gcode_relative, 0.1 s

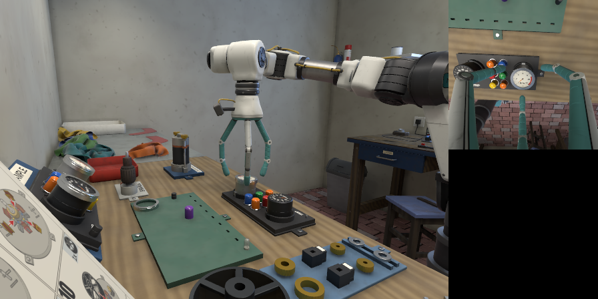R 489 -244 922, 0 0 -100, -30 -95 0, 93, tips 0 -53 201, 47 25 201, -48 25 202. Camera 747 386 1126, -30 -93 -20, -95 30 1

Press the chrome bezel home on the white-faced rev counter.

G91 G1 X10.2 Y-0.9 Z2.4 A0.0 B0.0 C0.0 S85.8
M100 (thumb) 0.0 1.5 0.0
M100 (index) -13.8 -7.1 0.3
M100 (middle) 8.0 -3.5 -1.0
